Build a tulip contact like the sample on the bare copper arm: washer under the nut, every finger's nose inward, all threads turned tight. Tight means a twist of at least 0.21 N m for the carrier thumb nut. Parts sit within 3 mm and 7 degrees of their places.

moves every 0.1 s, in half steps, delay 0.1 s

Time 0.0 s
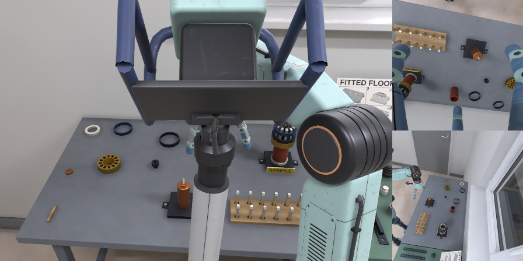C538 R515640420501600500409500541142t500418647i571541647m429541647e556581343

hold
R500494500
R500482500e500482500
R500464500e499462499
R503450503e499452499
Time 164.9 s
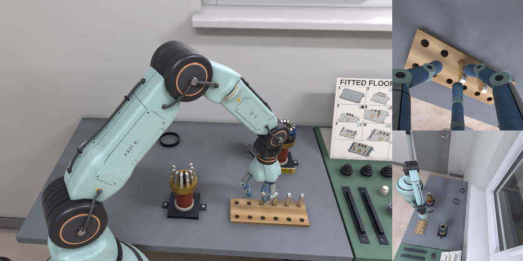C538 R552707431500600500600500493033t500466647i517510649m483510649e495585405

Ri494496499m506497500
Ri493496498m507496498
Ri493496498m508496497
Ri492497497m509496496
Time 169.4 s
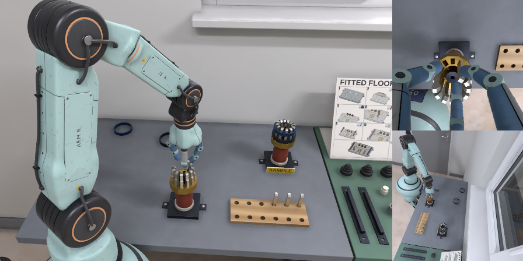C538 R495679438501600505582502443025t500466647i513505649m487505649e449558389

hold
R500498500i493499498m507499498
Ri497500499m503500499
Rt500499500i501500500m499500500
R500498500t500497500i502501500m498501500
R500486500t500496500i503502499m497502499
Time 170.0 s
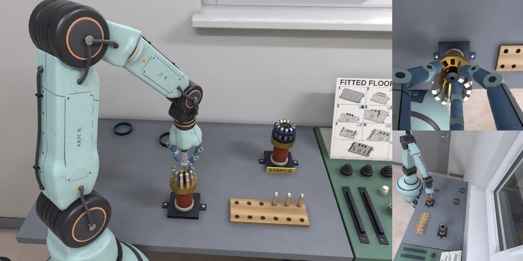C538 R495679438501600505582502443027t500465647i514505649m486505649e449558389

R500470500t500501500
R506458500t500505500i505504499m495504499
R514454498500498500500t500508500i509507499m491507499
R531468496500494500500t500509500i507506499m493506499
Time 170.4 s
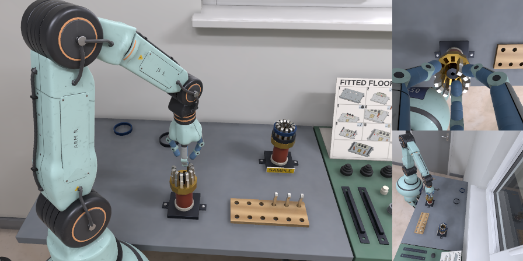C538 R496672438501600505583502444032t500467647i518508648m482508648e446557385

R548490496500492500500t500506500
R568514494497488500500i501501500m499501500
R585530492497484500500
R597540490499478499500i499500500m501500500
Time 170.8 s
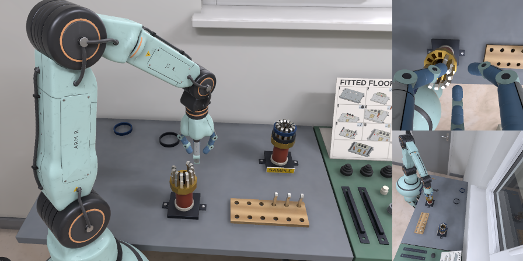C538 R508672437500600504587502450037t500474647i523513647m477513647e454559390

R601544489497476497500
R604546489497474497500
R604544492497474497500
R604544492497474497500
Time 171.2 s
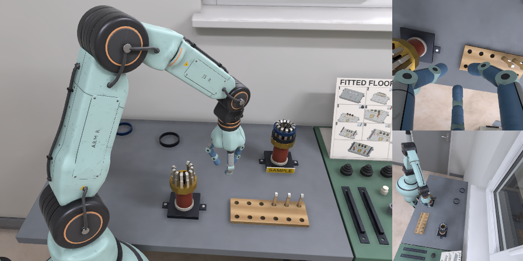C538 R530681434500600503594501467036t500474647i522513647m477513647e472567398

R604544489497474500500
R601544489497476500500
R595542491499478499500
R575546493500484497500
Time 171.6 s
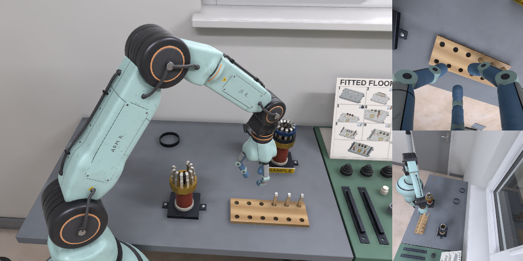C538 R549689432499600501598501483036t500474647i522513647m477513647e486576401

R555550495500488497500
R531554498500492497500
R516556499499496499500
R504544499499498499500
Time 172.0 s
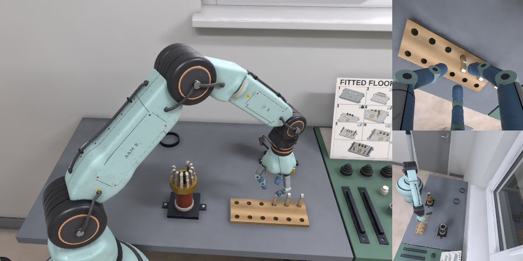C538 R562702431499600500600501493036t500474647i522513647m477513647e499588404

R500530500
R497516500
hold
hold
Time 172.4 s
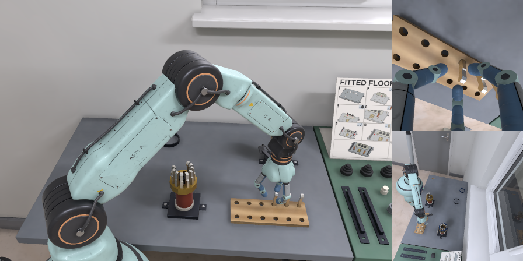C538 R562708431500600500600500494036t500474647i522513647m477513647e500590405

hold
Rt500492500i496497501m504497501
hold
Ri496497501m504497501
Ri495498501m505498501
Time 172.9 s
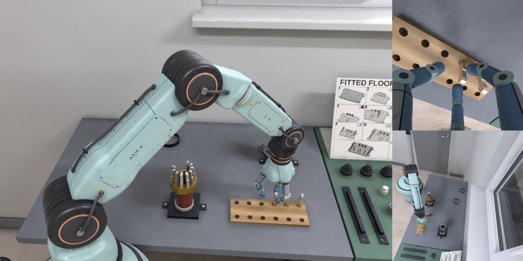C538 R562707431500600500600500494036t500467647i519511648m480511648e500590405

Ri495498501m505498501
Ri495497500m505497500
Ri493496499m506496499
Ri493496498m507496498
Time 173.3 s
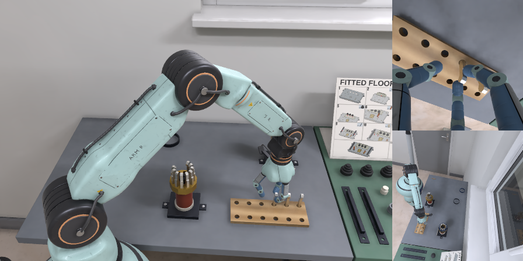C538 R562707431500600500600500494029t500466647i514508649m486508649e500590405

Ri492496497m508496498
Ri491496496m508497497
Ri492498497
Rm507499498
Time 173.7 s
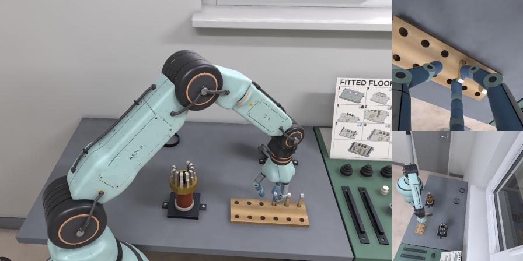C538 R562707431500600500600500494025t500466647i513505649m487505649e500590405

R500498500
R500484500
R500466500
R494448500
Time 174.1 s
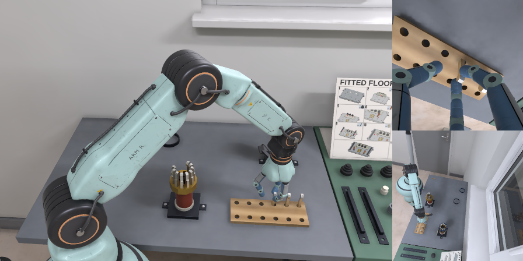C538 R562706431500600500600500494025t500466647i512505649m487505649e499589404

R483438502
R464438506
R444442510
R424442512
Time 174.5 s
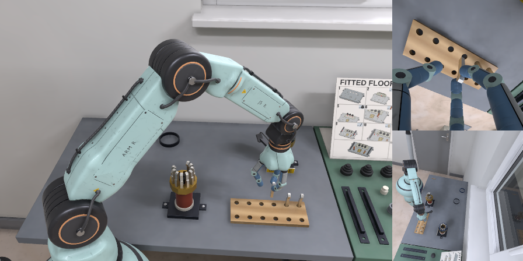C538 R557692432500600500600500493025t500466647i512505649m487505649e489579402

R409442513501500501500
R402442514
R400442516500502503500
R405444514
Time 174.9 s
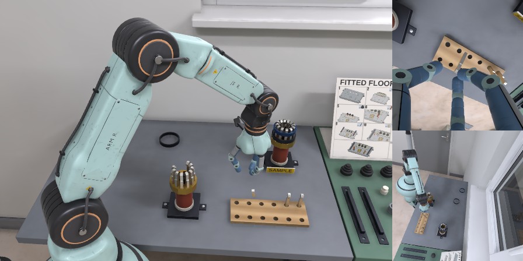C538 R540681434500600501600500494018t500466647i507504647m492505648e476570399

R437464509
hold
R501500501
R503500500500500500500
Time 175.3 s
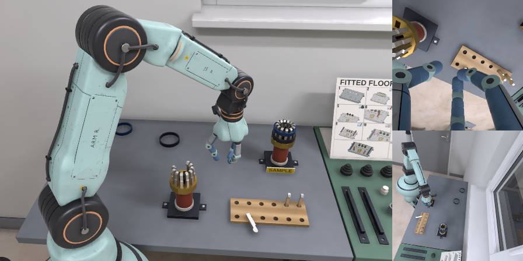C538 R526673436500600500600500493018t500466647i506504647m492504648e465564396

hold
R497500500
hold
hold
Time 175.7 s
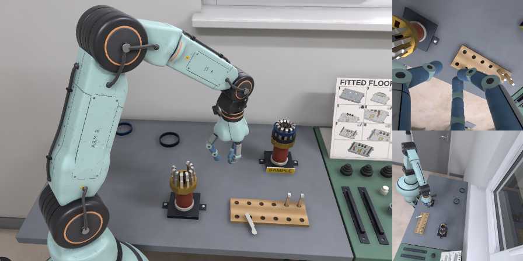C538 R526673436500600500600500493018t500466647i506504647m492504648e465564395

hold
Rt500493502i508505503m492505503
Rt500478504i529517507m471517506
Rt500464502i551529504m450529503
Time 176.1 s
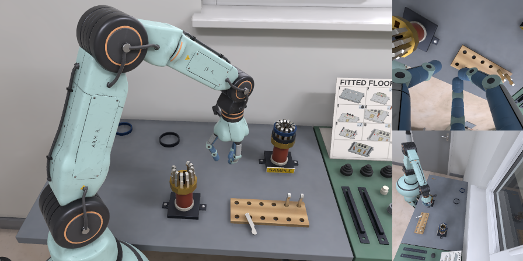C538 R526673436500600500600500493027t500462648i510507648m488507649e465564396

Rt500461497i554531497m447530496
Rt500475496i538522493m462521493
Rt500488497
Rt500496499m493504497
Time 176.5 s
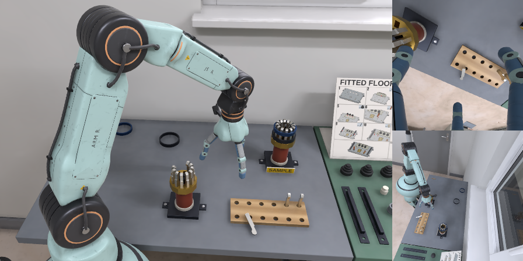C538 R526673436500600500600500493140t500420647i566539649m433538649e465564396

hold
hold
hold
hold
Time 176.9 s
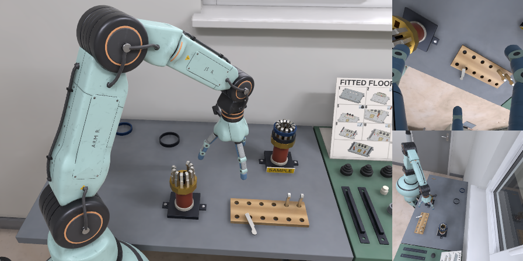C538 R526673436500600500600500493142t500418647i570541647m429541647e465564396

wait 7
Rt500497498i502501498m499501498
Rt500504501i493496502m507496502
Rt500512504i490494504m511494504
Rt500513505i490494504m511494504
Rt500510503i489493503m511494503
Ri489493502m511494502
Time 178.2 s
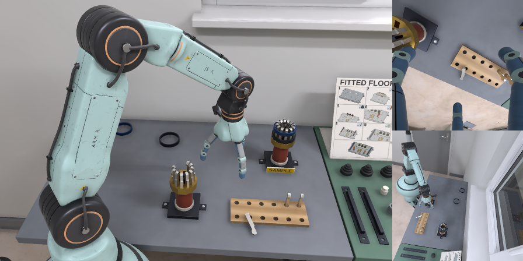C538 R526673436500600500600500493129t500427650i562536650m438536650e465564396

Rt500503500i489493502m511494502
Rt500504500i489494501m511494501
Rt500505501i489494501m511494501
Rt500505500i489494500m511493500
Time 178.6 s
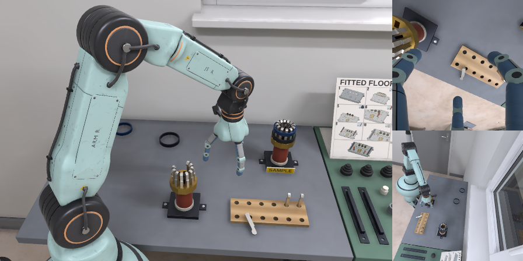C538 R526673436500600500600500493101t500434651i547527652m453528652e465564396

Rt500505500i489494500m511493500
Rt500504499i489494499m511494499
R501500499t500506500i489494499m511494499
R505506493t500507499i489494498m511494498
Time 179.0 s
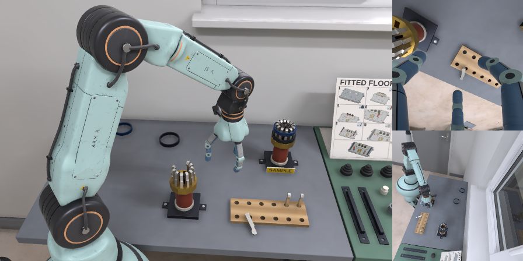C538 R526673436500600500600500493076t500440651i534520652m466520652e465564396

R509512486500504500500t500507499i491495498m508495498
R518524472501514501500t500506499i494496498m506496498
R526536460506526503500t500507498i496497498m504497498
R535550449508546506500t500507498i497498498m504498498
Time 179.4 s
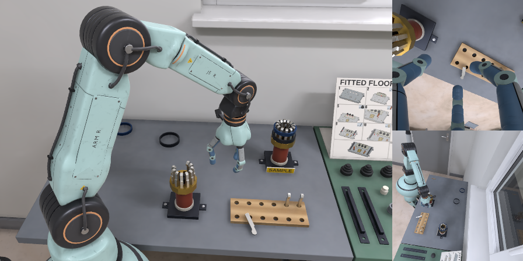C538 R528676433499600501599501488057t500448650i525515650m475514650e467564395

R541558441511564509500t500507498i497498498m503498498
R544564435512578510500t500505498i497498498m503499498
R542568434512586513500
R538572438512584516500
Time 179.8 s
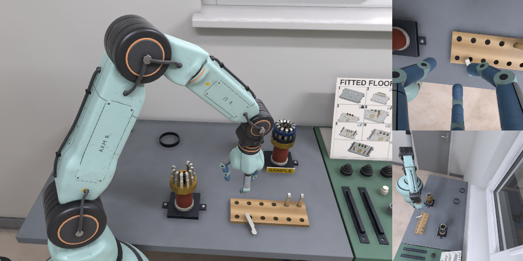C538 R537690419495599512579511440043t500458647i521512647m480512647e482570392

R535574446511576517500
R526570460507558513500
R518564472504538510500
R509550486503522506500
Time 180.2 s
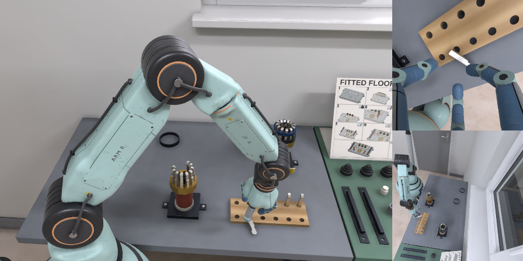C538 R544706409492597522538523411042t500458646i520511647m481512647e496578388

R505532493
R499516499
R500504500499500499500
hold
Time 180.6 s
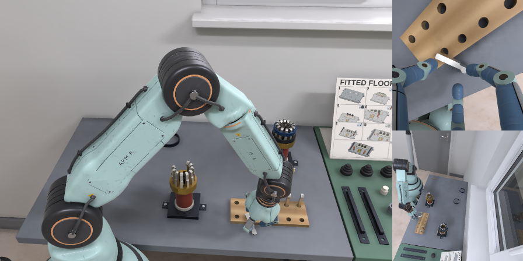C538 R545712408492597523532525409042t500458646i520511647m481512647e499581388

hold
hold
R497506500
R496512498
R497516500
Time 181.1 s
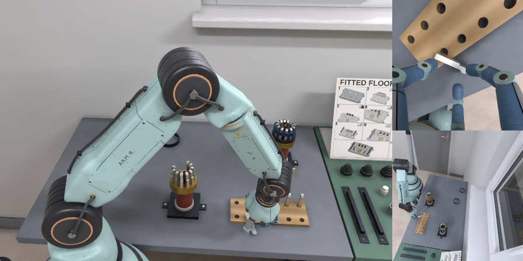C538 R544713408492597523532524408042t500458646i520511647m481512647e499581388

R500518500
R500516500
R500510500
R500506500
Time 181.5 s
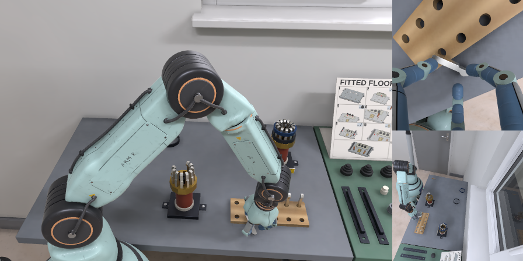C538 R544716408492597523532524408042t500458646i520511647m481512647e501583388

hold
hold
hold
R500502500
R500504500499500499500
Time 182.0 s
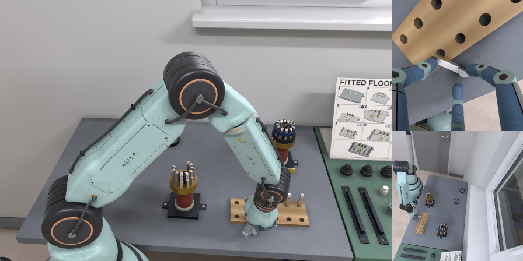C538 R544717408492597523532524408042t500458646i520511647m481512647e501584388

R500506500
R500506500
R500506500
R501506501
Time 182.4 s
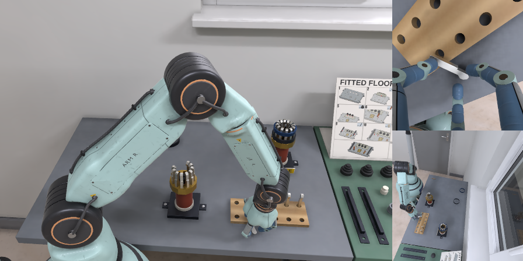C538 R544718408493597522532523408042t500458646i520511647m481512647e501584389

R500504503
R500504503
R500504503
R500504500
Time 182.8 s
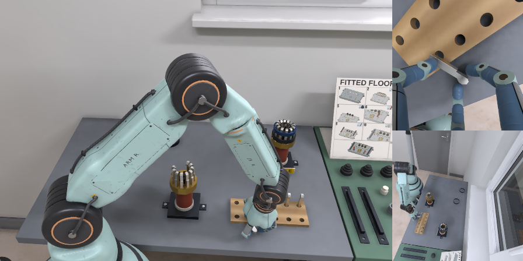C538 R544719408493597522532524408042t500458646i520511647m481512647e502585389

R500500500
Rt500501501
R500500500
Rt500502501
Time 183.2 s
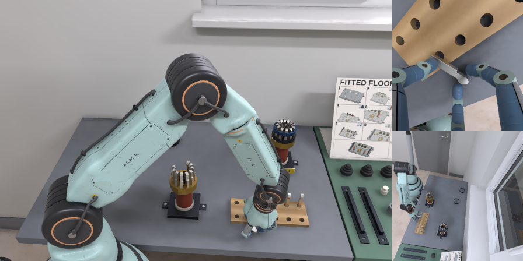C538 R544719408493597522532524408042t500459647i520511647m481512647e502585389

hold
Rt500502500
Rt500501499i496498501m504497501
Rt500501498
Rt500501498i496498501m504497501
Rt500500498i496498501m504497501
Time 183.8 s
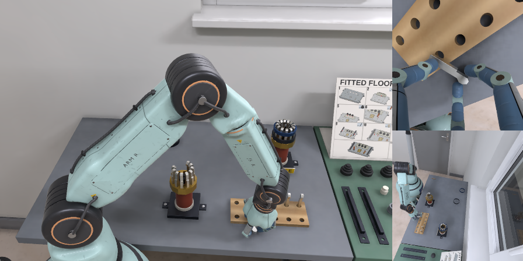C538 R544719408493597522532524408036t500460646i517510648m484509648e502585389

Rt500499499i496497500m504498500
Rt500499501i495497500m506497500
Ri494496499m507497499
Rt500500502i494497499m507497498
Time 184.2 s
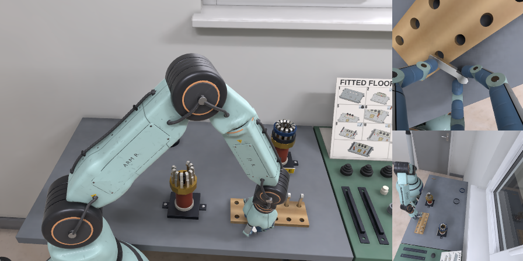C538 R544719408493597522532523408032t500459646i514507649m487507649e502585389

Ri492497498m509496497
Rt500502501
Ri492498497
Rt500503500m508498497
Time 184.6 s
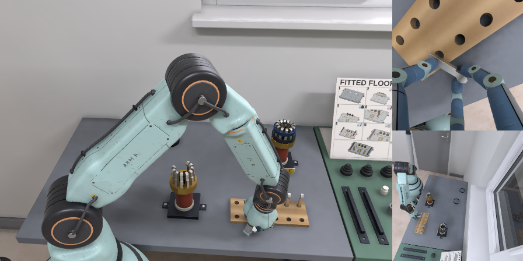C538 R544718408493597522532524408030t500458647i513506650m488505649e502585389

hold
hold
R500498500
R500492503
R500486503t500498499
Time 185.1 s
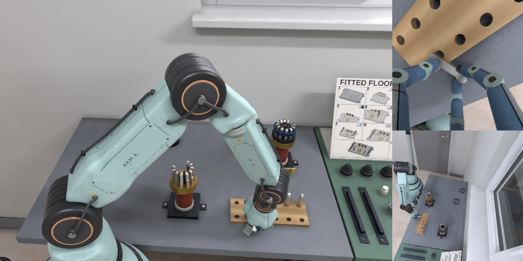C538 R544718408493597522532524408029t500461647i513506649m488505649e502584389

R500482503
R498478504
R495474507
R495474510
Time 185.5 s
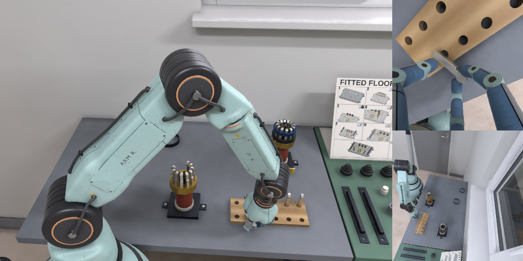C538 R544713409493597522532523408030t500458646i513506649m488505649e498581389

R495474513
R494474517
R492476518
R495476515
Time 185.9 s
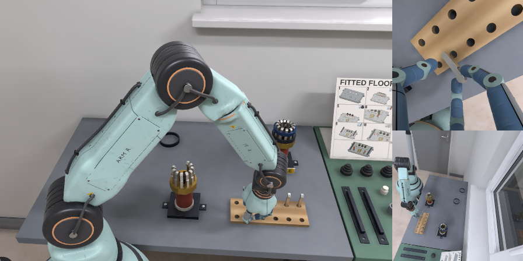C538 R543708413493597522532523408030t500458646i513506649m488505649e494578390

R495474510
R497476506
R498480504
hold
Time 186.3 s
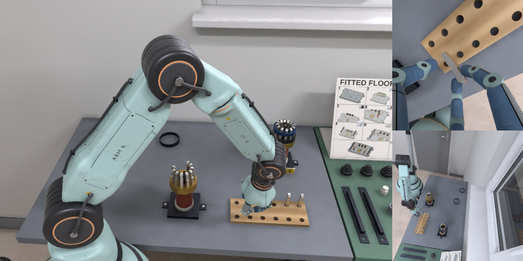C538 R542702414493597522532523408030t500458646i513506649m488505649e491575390

hold
hold
R500498500501500501500i495499498m505499498
R500496500
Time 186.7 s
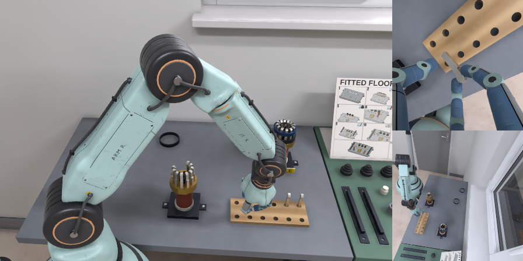C538 R542702414492597522532524408030t500458646i513506650m488505649e491575390

R500496500501500501500
R500498500503500500500
R501498499503500500500
Ri497499499m503500499
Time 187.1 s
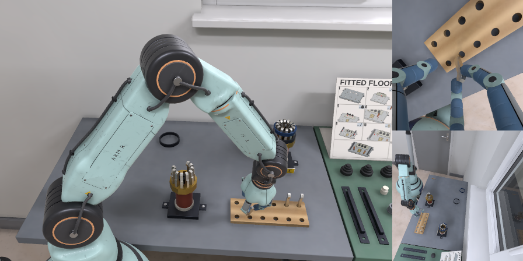C538 R542702414492597524532525409030t500458646i514506650m488505649e491575389

R500500500501500501500
hold
hold
hold
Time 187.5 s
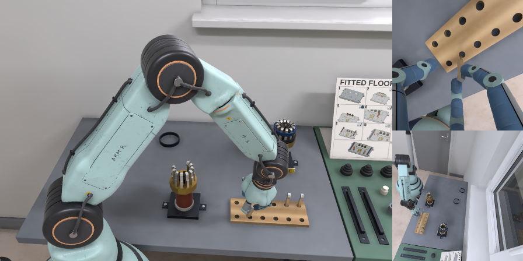C538 R542702414491597524532526409031t500458646i514506650m488505649e491575389

hold
hold
hold
hold
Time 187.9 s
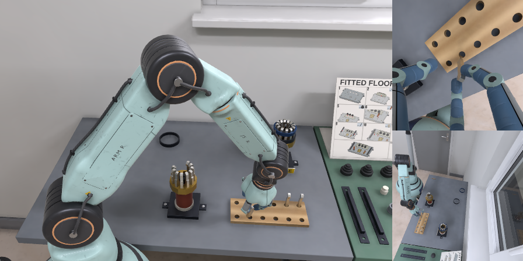C538 R542702414491597524532526409031t500458646i514506650m488505649e491575389

Rt500508501i490498496m508499497
Rt500508500
Rm508499496
hold
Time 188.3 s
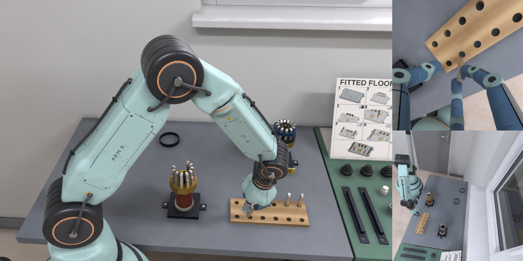C538 R542702414491597524532526409025t500466647i513505649m488505649e491575389

hold
Ri491499496
hold
hold
